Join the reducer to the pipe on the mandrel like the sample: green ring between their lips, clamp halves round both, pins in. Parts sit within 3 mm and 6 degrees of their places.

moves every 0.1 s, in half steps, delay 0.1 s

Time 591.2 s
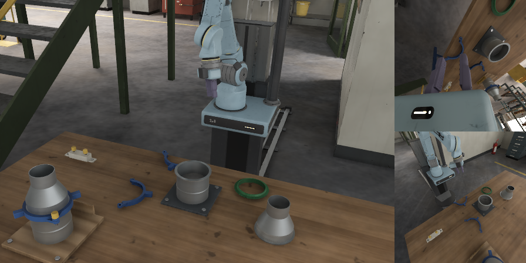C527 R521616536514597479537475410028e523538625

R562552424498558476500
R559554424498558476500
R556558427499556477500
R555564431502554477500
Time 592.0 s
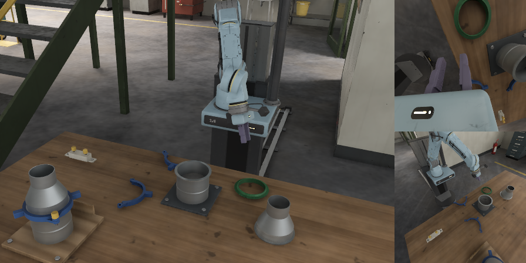C527 R546644507522592467450482415028e530555596

R554578441509552478500
R549572447509550481500
R538558456505540486500
R526540469504526490500
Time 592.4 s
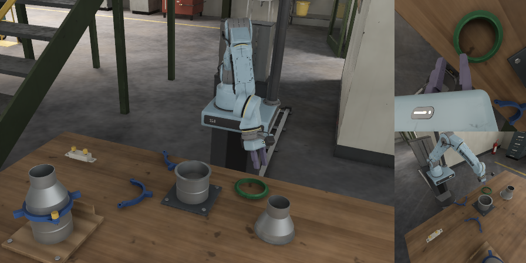C527 R557660495522591465420497440028e540568582

R512520484501514493500
R505508494500506497500
R501500499
hold
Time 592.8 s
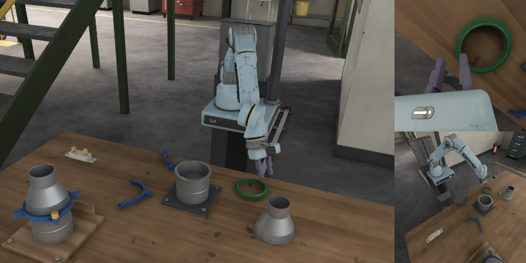C527 R560664491522591464415500448028e544573577

hold
hold
R500502497500506500500
R501504493499514501500
R502508491499520501500
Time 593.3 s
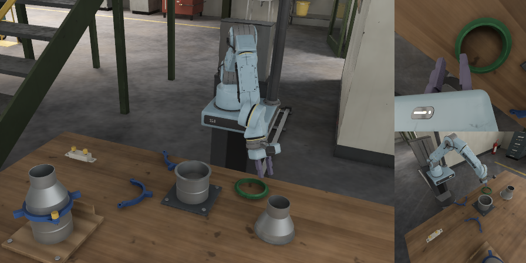C527 R560664491521591463413500451028e544573577

R502514491500524500500
R500524494500518500500
R501532496
R500528500500502500500
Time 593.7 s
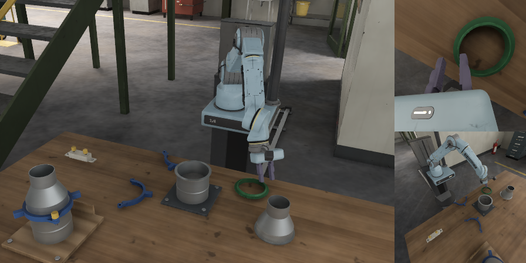C527 R560668489515591461407500463028e550575576

R500518500500500500472
R501508501500500500500
hold
R503500500
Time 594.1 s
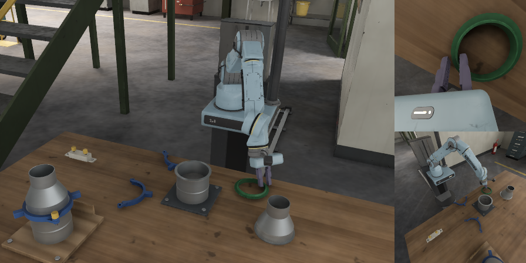C527 R560671489515591461407500463014e550577575

hold
hold
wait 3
R499492501
R497480500
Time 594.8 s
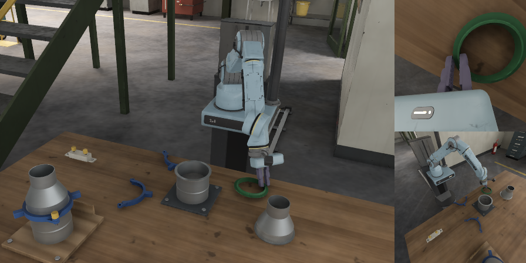C527 R560671489515591461407500463012e550577575

R487462499500504500500
R476446500500510500500
R457432499500518497500
R439424498500522497500e484464526
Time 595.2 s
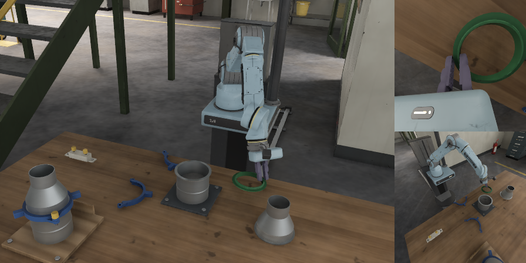C527 R558664489514591460406500466012e550573578

R426422497500526497500e480466525
R423424495500528497500e484474520
R420434484500530497500e486488509
R420448472500530497500e486508492
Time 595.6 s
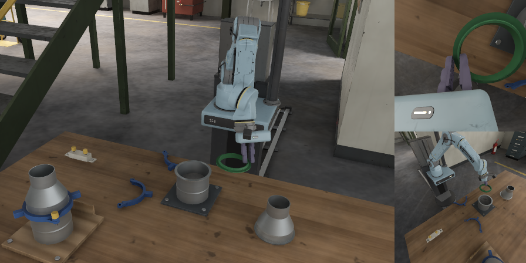C527 R543647489508590458401502485012e547566583

R417466454500530497500e482532475
R414478443500530497500e476554461
R418486441499528499500e471564455
R425488445499526499500
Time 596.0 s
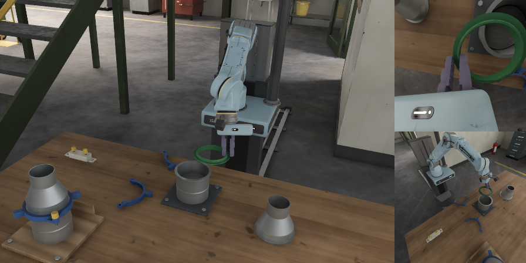C527 R525639480501590457400505507012e543572578

R447492460499520499500
R465496473500512500500
R484496488500506500500
hold
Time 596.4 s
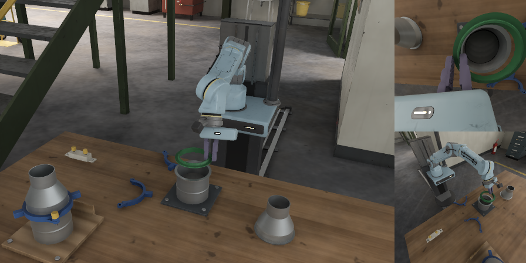C527 R513637471496590457403506522012e537585571

R500500500
hold
R500502500
R503510503
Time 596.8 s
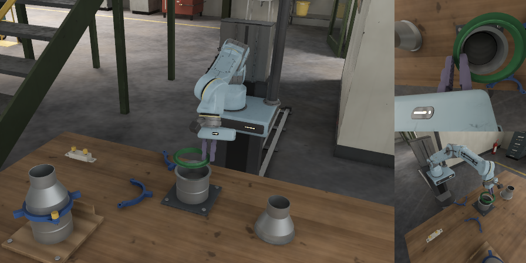C527 R512637470495590457403506523012e536586570

R505520507
R506532508
R505538510
R502536507
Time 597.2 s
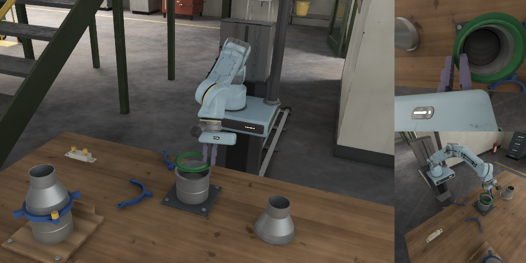C527 R513642472495590457403506523012e537584571

R500524503
R500520500
R500518500
R500516500
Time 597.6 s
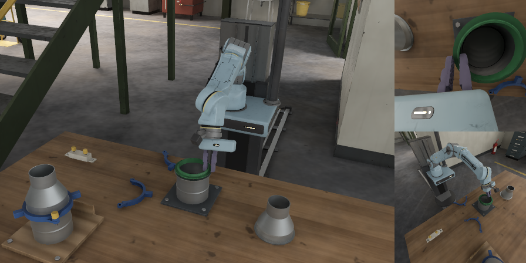C527 R513647472495590457403506523012e538585571

R500510500
R500506500
hold
hold
R500506500500500500514
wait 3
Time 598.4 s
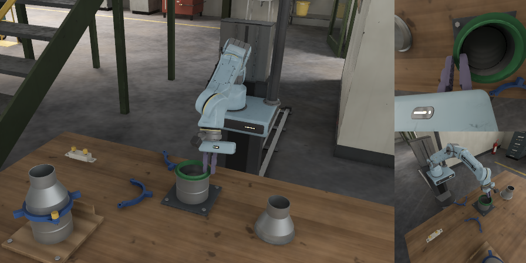C527 R513649472495590457403506523012e538585570

hold
R500504500
hold
hold
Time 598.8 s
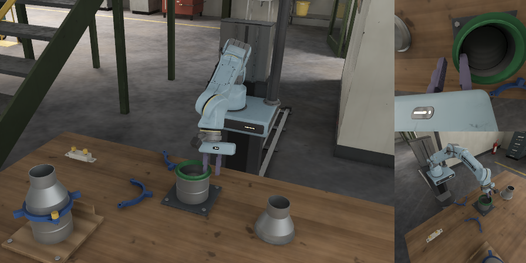C527 R513649472495590457403506523026e538585570

hold
R500498500
R499492501
R497484500
R499474499
R503464497497500500500
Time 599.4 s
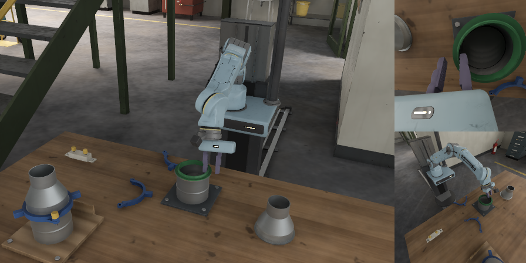C527 R513648472495590457403506523026e538585571

R516460485490496502540
R534468469480492504540
R557480447471488505540
R579488432459484506532
